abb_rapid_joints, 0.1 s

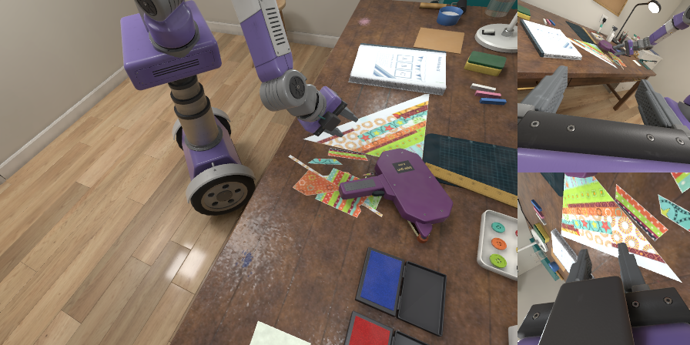R joints 53 39 -25 90 81 52 -44, 351 -626 83, 72 2 -69, -69 -2 -72, 39. L joints 21 45 0 103 63 78 51, 457 88 218, 6 -100 -7, -94 -8 34, 94. Torso joints 193. Camera 29 -1038 564, 13 59 -80, 94 -34 -10
T_ROB_R: MoveAbsJ [53.3,39.2,-25.3,89.9,80.8,52.4,-43.7], vmax, fine, tool0;
T_ROB_R: g_MoveTo 39.3;
T_ROB_L: MoveAbsJ [20.8,44.5,0.4,102.6,62.9,78.4,50.6], vmax, fine, tool0;
T_ROB_L: g_MoveTo 94.0;
Set_torso [192.9];

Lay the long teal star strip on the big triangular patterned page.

T_ROB_R: MoveAbsJ [56.1,34.3,-24.8,93.1,81.4,57.7,-45.9], vmax, fine, tool0;
T_ROB_R: g_MoveTo 79.3;
T_ROB_L: MoveAbsJ [20.8,44.6,0.4,102.6,62.9,78.3,50.6], vmax, fine, tool0;
